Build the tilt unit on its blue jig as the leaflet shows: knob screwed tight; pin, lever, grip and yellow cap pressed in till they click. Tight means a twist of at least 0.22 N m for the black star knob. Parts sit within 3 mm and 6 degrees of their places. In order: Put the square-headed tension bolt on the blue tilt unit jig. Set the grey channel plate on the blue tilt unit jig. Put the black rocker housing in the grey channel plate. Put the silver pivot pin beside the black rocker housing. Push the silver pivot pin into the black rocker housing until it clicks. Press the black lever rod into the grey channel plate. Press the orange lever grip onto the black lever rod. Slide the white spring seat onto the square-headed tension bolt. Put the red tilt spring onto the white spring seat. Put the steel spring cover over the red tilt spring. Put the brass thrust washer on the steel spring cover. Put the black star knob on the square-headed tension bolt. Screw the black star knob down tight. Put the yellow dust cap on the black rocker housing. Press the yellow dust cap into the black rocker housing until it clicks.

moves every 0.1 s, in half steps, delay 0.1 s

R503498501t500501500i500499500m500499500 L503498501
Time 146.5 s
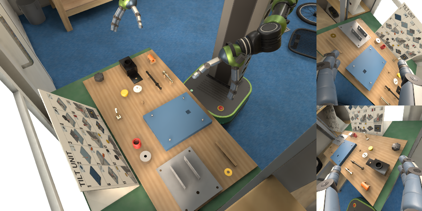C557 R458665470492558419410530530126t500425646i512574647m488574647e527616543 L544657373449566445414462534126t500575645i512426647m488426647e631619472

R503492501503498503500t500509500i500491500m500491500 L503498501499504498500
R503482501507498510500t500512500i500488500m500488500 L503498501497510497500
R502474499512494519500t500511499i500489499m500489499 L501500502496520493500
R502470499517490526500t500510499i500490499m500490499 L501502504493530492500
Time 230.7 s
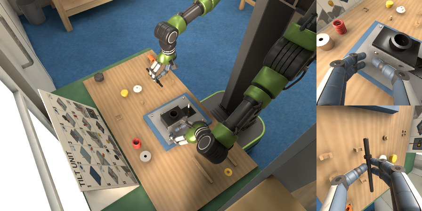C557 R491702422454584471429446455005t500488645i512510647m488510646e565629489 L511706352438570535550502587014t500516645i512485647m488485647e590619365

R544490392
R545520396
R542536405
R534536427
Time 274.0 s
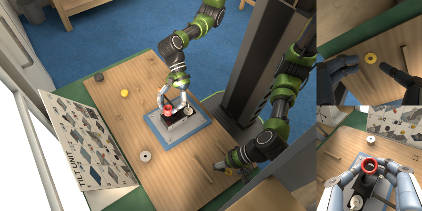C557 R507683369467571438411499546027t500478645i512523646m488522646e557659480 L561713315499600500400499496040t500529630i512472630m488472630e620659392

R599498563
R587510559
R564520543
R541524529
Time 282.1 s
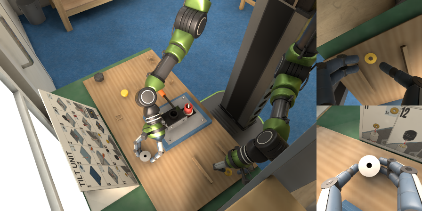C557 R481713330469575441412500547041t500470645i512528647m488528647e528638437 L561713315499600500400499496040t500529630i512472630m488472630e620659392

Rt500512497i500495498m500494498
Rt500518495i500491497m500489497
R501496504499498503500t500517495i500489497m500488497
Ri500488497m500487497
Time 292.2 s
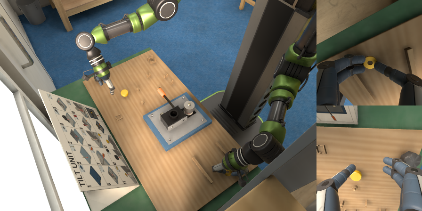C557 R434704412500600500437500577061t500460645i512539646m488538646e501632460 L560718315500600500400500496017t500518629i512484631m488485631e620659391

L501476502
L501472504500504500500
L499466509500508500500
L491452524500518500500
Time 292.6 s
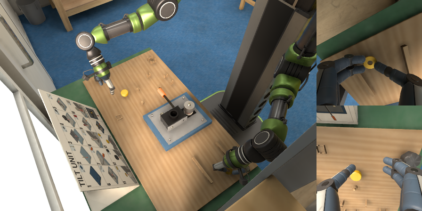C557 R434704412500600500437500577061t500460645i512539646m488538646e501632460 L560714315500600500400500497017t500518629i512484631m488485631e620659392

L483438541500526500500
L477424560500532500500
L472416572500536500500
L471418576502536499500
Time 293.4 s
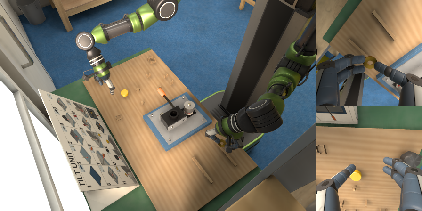C557 R434704412500600500437500577061t500460645i512539646m488538646e501632460 L552691334500600499405501531017t500518629i512484631m488485631e621659394

L499488509
L501496502501502502500
hold
hold
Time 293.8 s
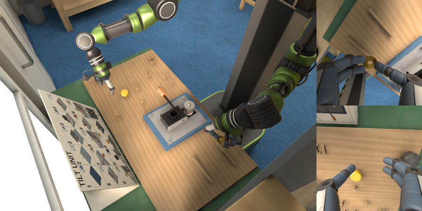C557 R434704412500600500437500577061t500460645i512539646m488538646e501632460 L551689335500600500406500534017t500518629i512484631m488485631e620659393

B500499500
B500491500
B500477500
B501462500
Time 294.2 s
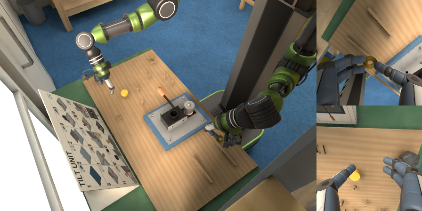C557 R433703413499600501437499577061t500460645i512539646m488538646e500632461 L551689336499600500406499534017t500518629i512484631m488485631e620659394

B501452500
B500450500
B500455500
B500466500
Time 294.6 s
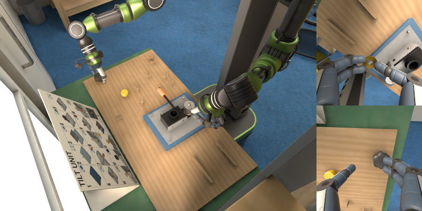C557 R421704432500600500437500578061t500460645i512539646m488538646e490632477 L538689355500600499406500534017t500518629i512484631m488485631e610659410

B500482500
R509494489
hold
hold
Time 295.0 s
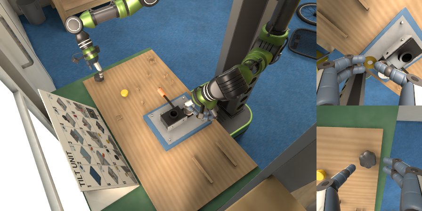C557 R418704437500600500437500577061t500460645i512539646m488538646e485632485 L535689360500600500406500534017t500518629i512484631m488485631e604659418

hold
hold
hold
hold
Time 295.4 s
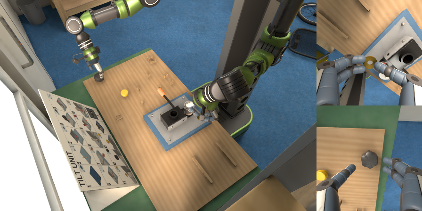C557 R418704436500600500437500577061t500460645i512539646m488538646e485632484 L535689360500600500406500534017t500518629i512484631m488485631e605659418

hold
hold
hold
hold
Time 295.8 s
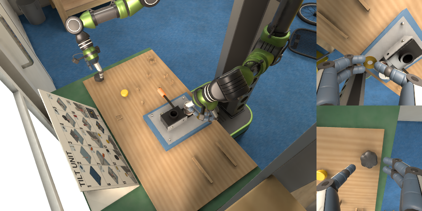C557 R418703436500600500437500577061t500460645i512539646m488538646e485632485 L535689360500600500406500534017t500518629i512484631m488485631e605659418

hold
L497498511500508500500
L493500523500516500500
L480502550500528500500
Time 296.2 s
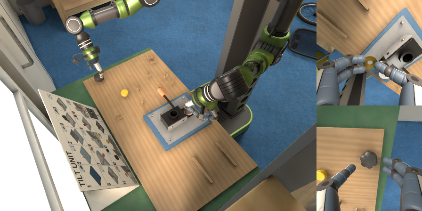C557 R418704437500600500437500577061t500460645i512539646m488538646e485632485 L535689361500600500407500536017t500518629i512484631m488485631e605659418

L468506577500538500500
L460508592500542500500
L462512592500542500500
L472516570500534500500
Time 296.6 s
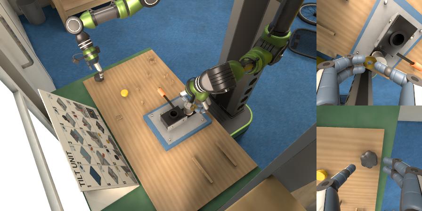C557 R418704436500600500437500577061t500460645i512539646m488538646e485632484 L529690373500600499417501556017t500518629i512484631m488485631e606659419

L484518543502526499500
L494514521
hold
L501502502501502502500
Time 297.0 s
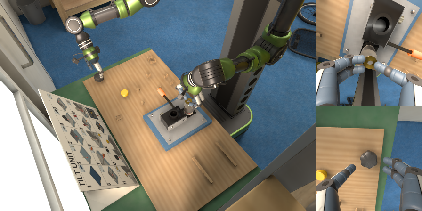C557 R418704436500600500437500577061t500460645i512539646m488538646e485632485 L526693381501600500426501567017t500518629i512484631m488485631e606659419

hold
hold
L506504498
L508510498499500503500
L510514497
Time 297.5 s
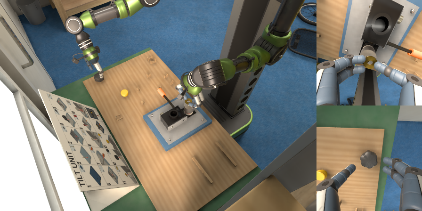C557 R418704437500600500437500577061t500460645i512539646m488538646e485632485 L526693381500600500426500568017t500518629i512484631m488485631e606659419

L508512498
L506510498
L502510499
hold
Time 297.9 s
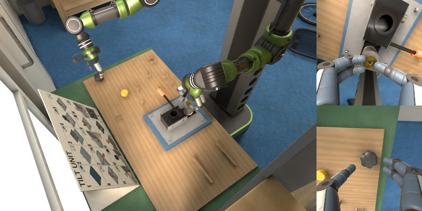C557 R418704436500600500437500577061t500460645i512539646m488538646e485632485 L527696380499600499426500568017t500518629i512484631m488485631e608659420

hold
hold
Lt500497499i500504497
hold
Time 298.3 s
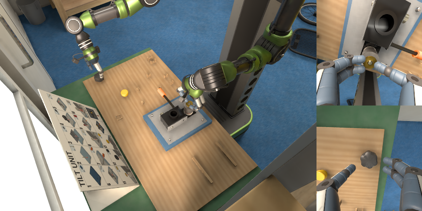C557 R418704436500600500437500577061t500460645i512539646m488538646e485632485 L527697380499600499426500568017t500518629i512484631m488485631e608659420

L503500501
L503504501
L503508501
L503512501
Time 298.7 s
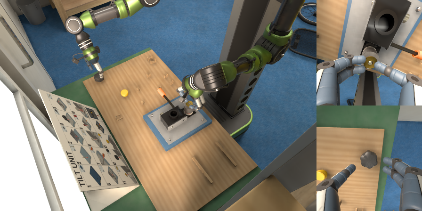C557 R418704436500600500437500577061t500460645i512539646m488538646e485632485 L527697380499600499426500568017t500519630i512485630m488486630e608659420

L503514501
hold
hold
hold
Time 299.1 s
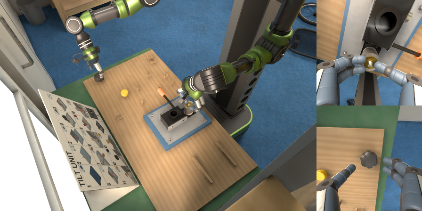C557 R418704437500600500437500577061t500460645i512539646m488538646e485632485 L527699380499600499426500568017t500519630i512485630m488486630e608659421

R500512500500498500500 Lt500498499i500501499m500501499
R498526501 Lt500500501i500501500m500501500
R500536500500498500500 Lt500502500i500498500m500498500
R500538500500498500500 L503498501t500503500i500497500m500497500
R502532499 L503484501t500505500i500495500m500495500
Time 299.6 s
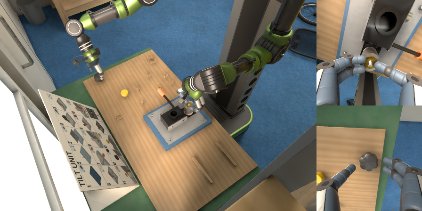C557 R418707436500600500436500577061t500460645i512539646m488538646e483630484 L527699380499600499426500568017t500519630i512484630m488485630e608659421

R503524501 L502466499501500502500t500508500i500492500m500491500
L503456491496494508500t500505500
L507458477494488514500
L514470452488482523500
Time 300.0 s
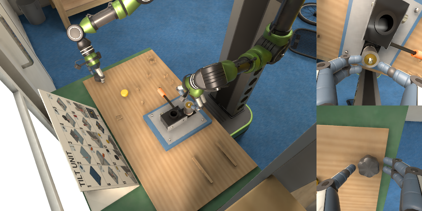C557 R417712436500600500436500576061t500460645i512539646m488538646e481627483 L527695380498600499426499567032t500526630i512477630m488477630e608659421

R504498501 L518482425485478526500
L523494400482476529500
L525504387481474527500
L526510381479474527500
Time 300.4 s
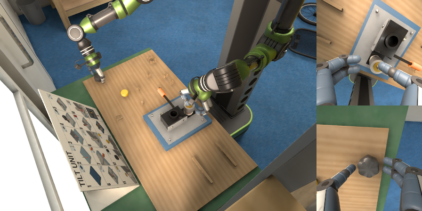C557 R417712436500600500436500576061t500460645i512539646m488538646e481627483 L529691368484598490419493558034t500526630i512475630m488475630e611659424

L525512379479474526500
L525514379476476524500
L525518379476476524500
L523522380476474524500
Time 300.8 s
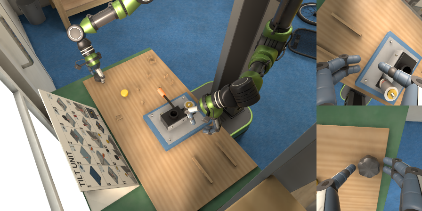C557 R417713436500600500436500576061t500460645i512539646m488538646e481627483 L533693347471593475413485546034t500526630i512475630m488475630e609659426

L522526384474474523500
L517528400475474520500
L513528421476478518500
L507526448479482515500
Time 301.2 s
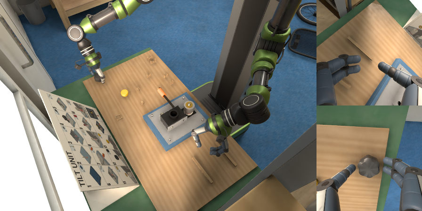C557 R417713436500600500436500576061t500460645i512539646m488538646e481627483 L537697327464583458409479535034t500526630i512475630m488475630e607659423

L503522470484488509500
L501514489491492505500
hold
hold
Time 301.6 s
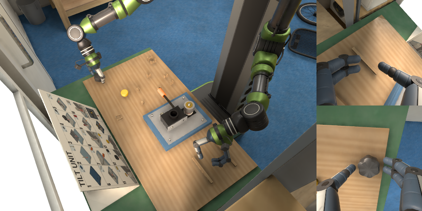C557 R417713436500600500436500576061t500460645i512539646m488538646e481627483 L538701319463576447408476530034t500526630i512475630m488475630e607659424

L500498500
hold
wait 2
Rt500505500i500495500m500495500 Lt500503500i500497500m500497500
hold
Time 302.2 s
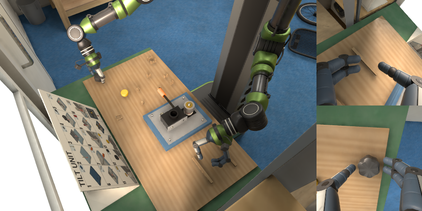C557 R417713436500600500436500576061t500460645i512539646m488538646e481627483 L537701319463576446407476529034t500526630i512475630m488475630e607659424

R503498501500502500500t500505500m500495500
Rt500505500i500495500m500495500
Rt500505500m500495500
Rt500505500i500496500m500495500
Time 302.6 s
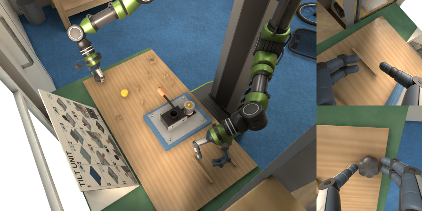C557 R417713436500600500436500577050t500466646i512534646m488533646e481627483 L537701319463576446407476529040t500529630i512472630m488472631e607659424

R503498501500502500500t500499500i500496500m500495500
Rt500499500i500496500m500495500
Ri500496500m500501500
Ri500496501
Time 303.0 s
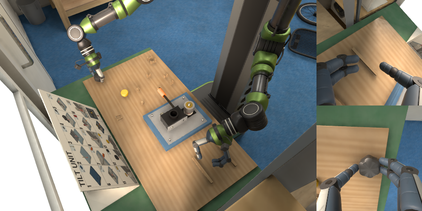C557 R417713436500600500437500577044t500468646i512529646m488528647e481627483 L537701319463576446407476529040t500529630i512472630m488472631e607659424

R503498501498498501500i500496501
Rt500505499i500498499m500496499
R503498503500498500500t500512497i500492498m500489498
R503496501500498500500t500519494i500487496m500485496
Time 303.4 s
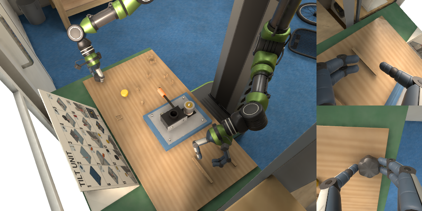C557 R417713436500600500436500577042t500469645i512527647m488528646e481627483 L537701319463576446407476529040t500529630i512472630m488472631e607659424

R503490501t500519494i500486496m500485496
R503482501t500519494i500484495m500484496
Rt500518495
hold
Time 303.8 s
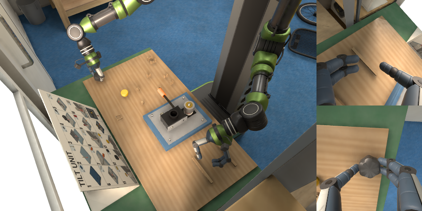C557 R417711436500600500436500576039t500471644i512527646m488527646e481627483 L537701319463576446407476529040t500529630i512472630m488472631e607659424

R503494501
hold
hold
R503496501
R503490501e497488499 L503492501e499492498
